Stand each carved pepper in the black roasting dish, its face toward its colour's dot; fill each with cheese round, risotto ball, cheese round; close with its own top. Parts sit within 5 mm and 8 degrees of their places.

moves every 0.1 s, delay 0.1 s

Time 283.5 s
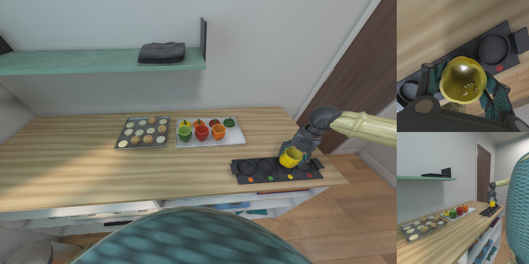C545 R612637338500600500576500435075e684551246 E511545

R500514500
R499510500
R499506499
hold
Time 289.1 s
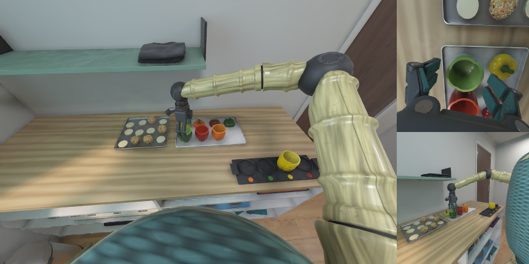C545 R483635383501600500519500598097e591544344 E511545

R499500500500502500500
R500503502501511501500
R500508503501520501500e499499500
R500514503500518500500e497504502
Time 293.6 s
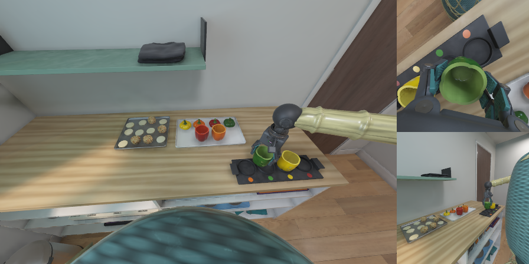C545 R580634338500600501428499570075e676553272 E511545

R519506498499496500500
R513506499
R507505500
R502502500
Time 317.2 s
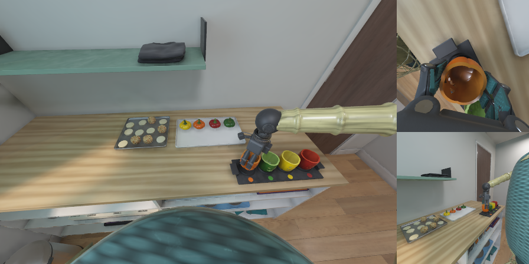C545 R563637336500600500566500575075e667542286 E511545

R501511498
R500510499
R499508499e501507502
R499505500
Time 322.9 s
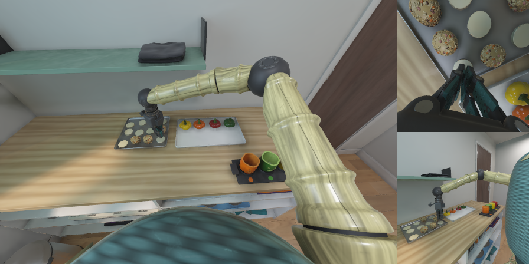C545 R446642382500600501564500577000e556548350 E511545

R499505501
R499509501e499508502
R499511501e500509502
R499511501e498508502
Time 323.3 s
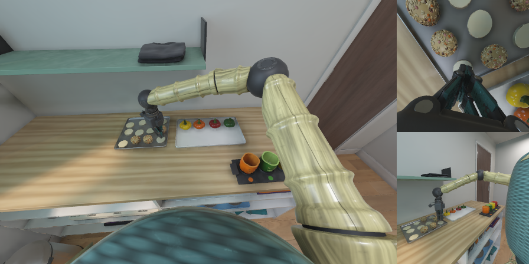C545 R446644382500600500564500577000e555549350 E511545

R499512501
R500514500
R500512500
R500508499
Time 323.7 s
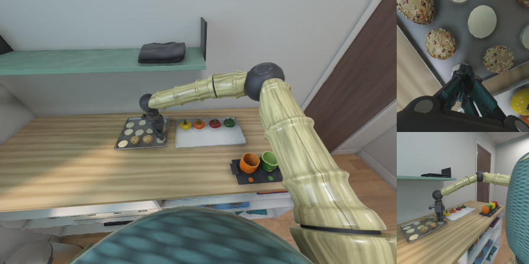C545 R445650382500600500564500576000e554553351 E511545

R497503497
R495502494
hold
R499501498500500500540
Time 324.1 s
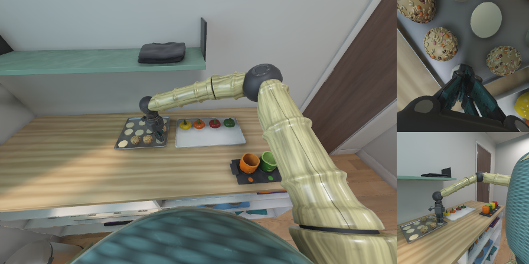C545 R444652381500600500564500576000e553553351 E511545

R500496499500500500540
R500489499500500500540e503496499
R499479500500500500540e505492498
R500474500500500500531e504490498
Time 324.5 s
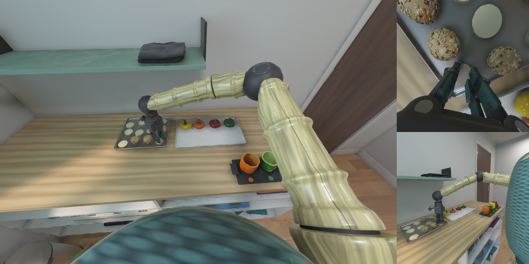C545 R444649381500600500564500576033e553552351 E511545

R500482500e502491498
hold
hold
hold
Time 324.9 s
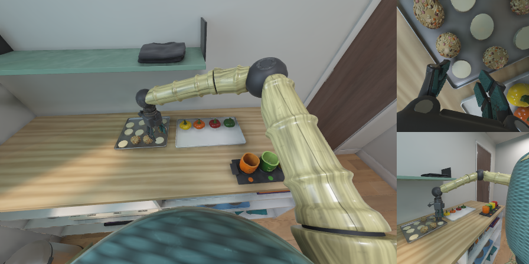C545 R444642381500600500564500576064e554548350 E511545

hold
hold
hold
R500500499500489500500
R500500499500478500500
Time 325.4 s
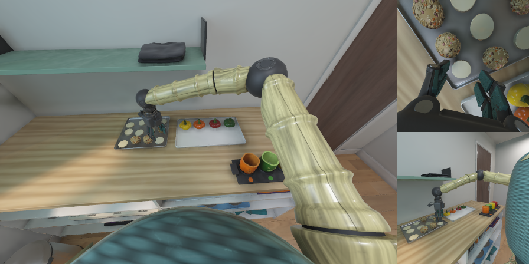C545 R444643381500600500563500578064e554549350 E511545

R500499499500475500500e503508502
R499499499499475500500
R499500499499475500500e502508502
R499500499500474500500
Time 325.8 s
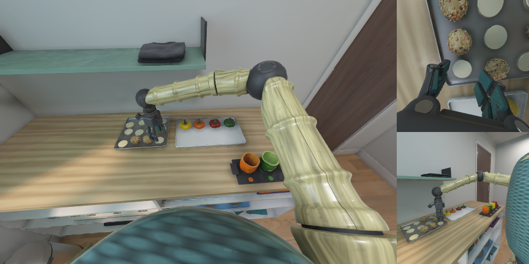C545 R444642380500600500529500596064e555551351 E511545

R500500498500474500500e503508502
R500500499500476500500
R500500500500486500500
hold
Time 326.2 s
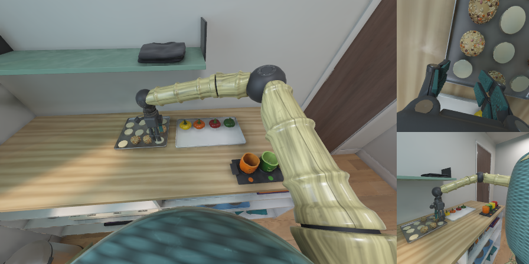C545 R444642380500600500493500600064e556554351 E511545

hold
R500500499500500500500
R500501500
R500506500
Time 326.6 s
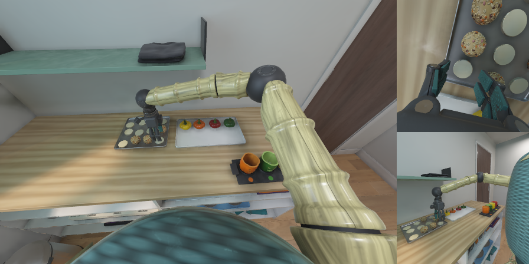C545 R444642380500600500492500600064e556554351 E511545

R499512499
R499518499e498511502
R500521500e497515503
R501518500
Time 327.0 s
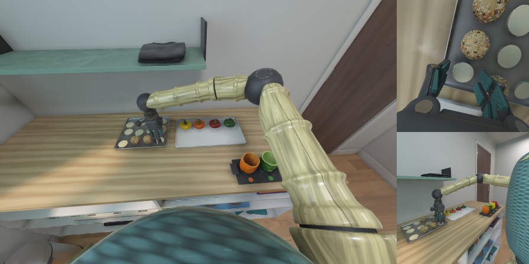C545 R444648380500600500492500600064e556556352 E511545

R500511500
R500505499
hold
hold
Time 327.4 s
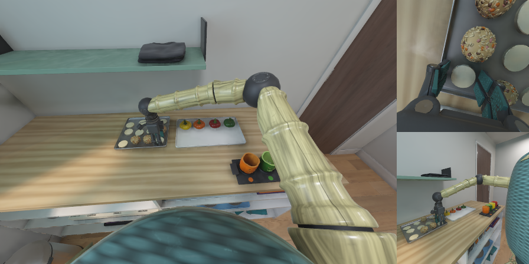C545 R444653380500600500492500600064e555560352 E511545

R500499500500500500480
hold
hold
hold
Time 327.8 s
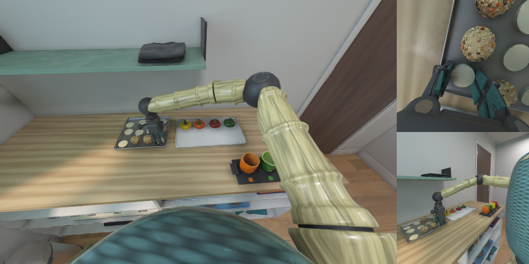C545 R444653380500600500492500600049e555560352 E511545

hold
R500500500500500500494
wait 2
R500494500
R501486500
R505479500e508489498
R513477499e515489498
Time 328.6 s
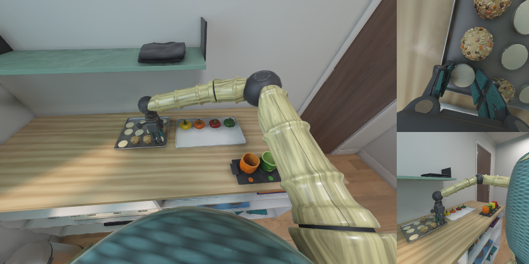C545 R444650380500600500492500600049e556558352 E511545

R530482500500501500500e530488497
R547490500500502500500e544490496
R559494500500503500500e554490493
R564494500499503499500e558491490
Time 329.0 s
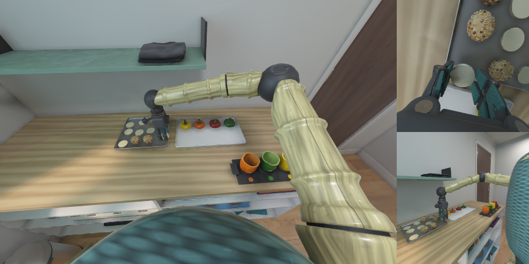C545 R456642380500600501493499600049e569553351 E511545

R565495500499503499500e558492487
R563496500499503499500e557492484
R563496500499503500500e555495482
R564495500499503500500e555495479
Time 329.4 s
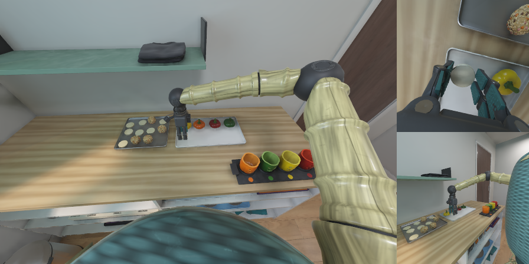C545 R484640380500600500498500600049e594549345 E511545

R565495500500503499500e555496476
R565496500500503499500e552497474
R564496500499503499500e551498471
R563494500499503499500e549498469
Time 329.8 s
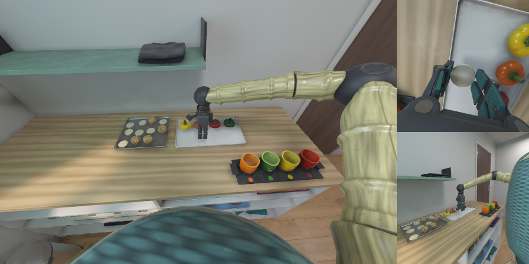C545 R512639380500600501502499600049e619547335 E511545

R564493500500503499500e547499467
R564493500500503500500e545499465
R564494500499503500500e542500464
R563494500499503499500e539502464
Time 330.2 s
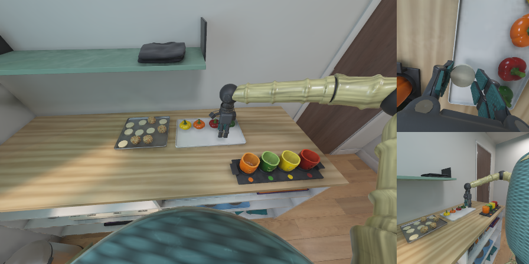C545 R540636380499600500507500600049e640547320 E511545

R563493500500503499500e538504462
R563493498500503499500e536505461
R564493495500503499500e533504460
R563494492500503499500e531503458
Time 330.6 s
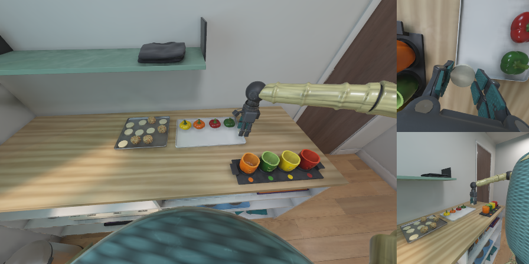C545 R568633380499600500511500599049e657549303 E511545

R562494487500503499500e531506455
R559493482500503499500e529509454
R558493476500504500500e528508449
R555493471499503500500e526509447
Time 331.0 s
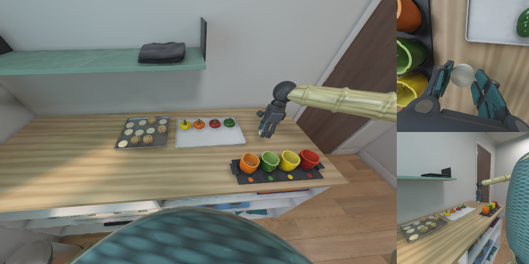C545 R595630374500600501516499599049e671552283 E511545

R550494468499503499500e523511448
R544494467499503499500e520513449
R537495466499502499500
R533496467500502499500
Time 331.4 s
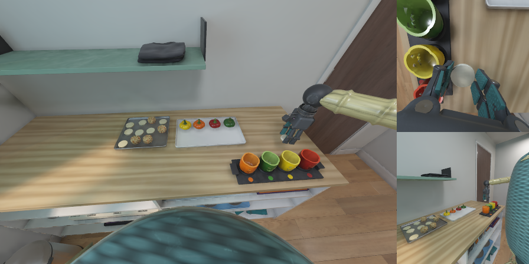C545 R618628361499600500520500598049e682557260 E511545

R527498469500502499500
R523499472499502500500
R519502476
R516505480
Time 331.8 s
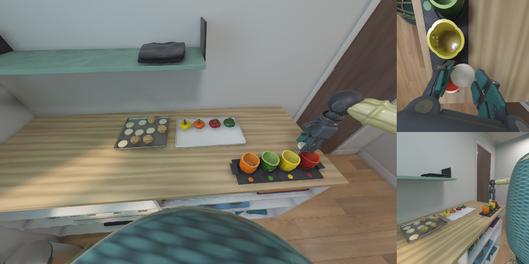C545 R631627347500600501523499597049e687563241 E511545

R510509486
R505511493
R502510497
R501507499
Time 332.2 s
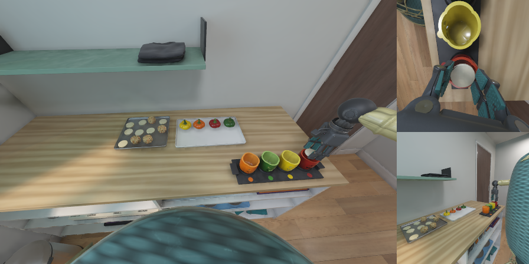C545 R636630341500600500523500597049e688567233 E511545

R500503500
hold
hold
R498499499
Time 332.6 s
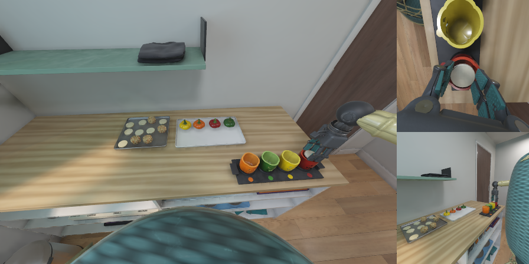C545 R637632341500600500523500597049e688567232 E511545

R497499499
R497500500
R498500500500501500514
hold
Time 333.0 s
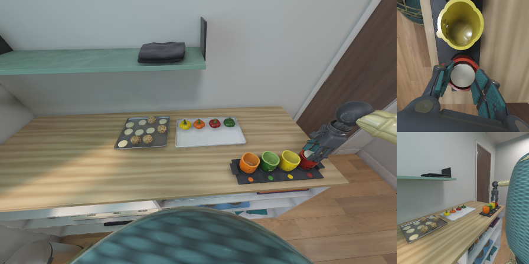C545 R636632341500600500524500597049e688567233 E511545

hold
hold
hold
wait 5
R497494501
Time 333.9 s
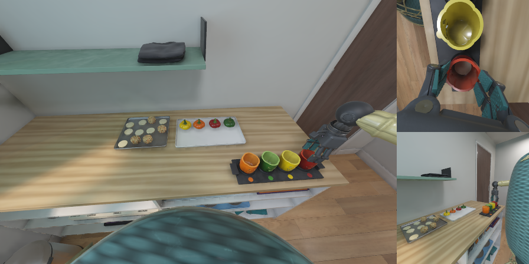C545 R636632340500600500524500597063e688567233 E511545

R492488502
R480488504
R467491506500499500500e497492522
R453495509
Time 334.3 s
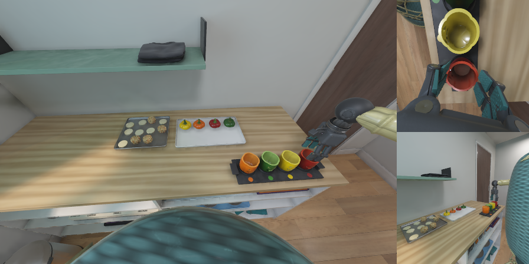C545 R632629341500600500524500597063e687565235 E511545

R444499511500499500504
R438500512500498500500
R436499512e484480552
R435499512500499500500e480480555
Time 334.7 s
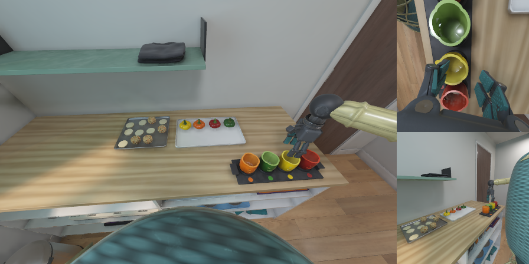C545 R609628346500600500522500597067e684558253 E511545

R436500513500499501500e477481555
R435500513500498501500e473482556
R436500512e470484555
R435500512501498501500e465485555
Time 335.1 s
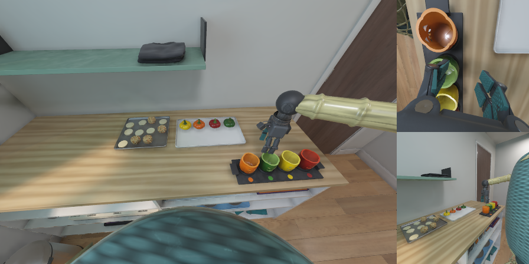C545 R581628351501600499520500598067e673549277 E511545

R436500512e462486553
R436502512500499501500e458489553
R436503513500499500500e456492552
R436505513501498501500e453494549
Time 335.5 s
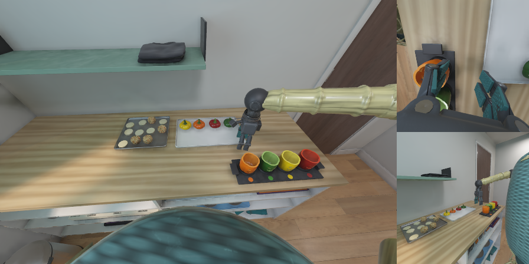C545 R553629356501600500518500598067e656543302 E511545

R436507513e451496546
R436507512500499501500e447500545
R436507513500499500500e447501541
R436507513501498500500e444501538
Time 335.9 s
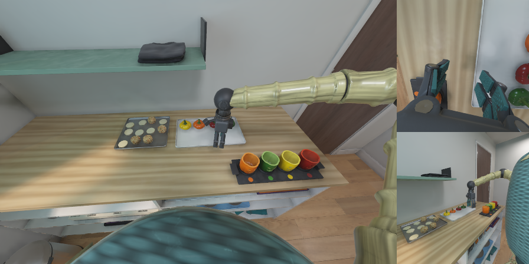C545 R526631361500600499516500599067e634541323 E511545

R437506513501498501500e444502533
R437506513e444505530
R436506513501499501500e442507528
R436506513e441506524
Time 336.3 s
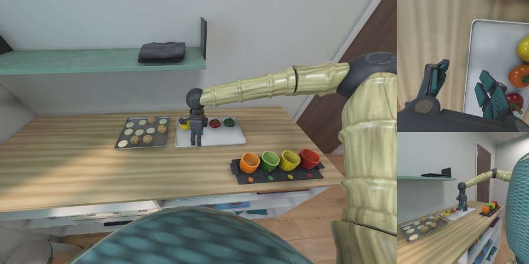C545 R498634366501600499514500599067e609542338 E511545

R436507512501498500500e440508521
R437506513e441511518
R437506514501499501500e442510514
R438505513501499501500e441512511
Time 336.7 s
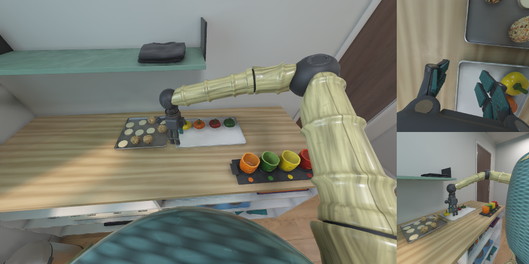C545 R470637371501600500512500599067e582546347 E511545

R440503512501498501500e444510507
R445502511e448509504
R451502510e452510502
R457502509501499500500e458510500
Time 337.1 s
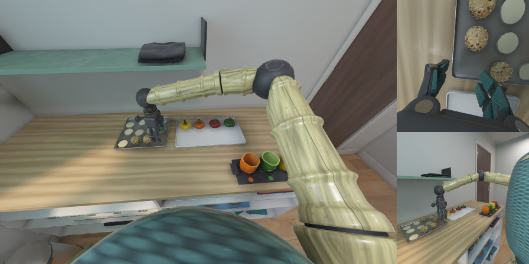C545 R444639376500600499510501599067e558551351 E511545

R464503509e464509499
R471504507e472507498
R478504506e478506498
R485503505e486507499
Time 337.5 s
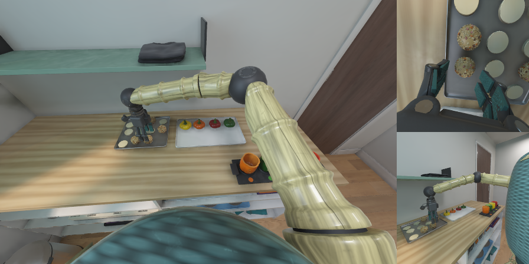C545 R428641379501600500509500600067e541555350 E511545

R491502503e492503499
R496501501500499501500
hold
hold
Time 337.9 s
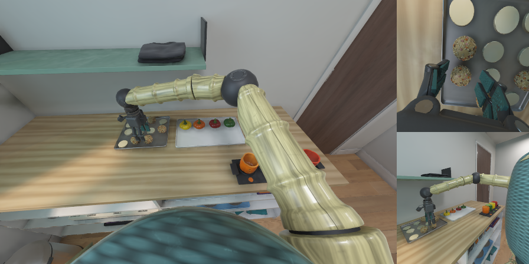C545 R423642380500600500508500600067e536557350 E511545

hold
R500504500
R500508500
R500513500
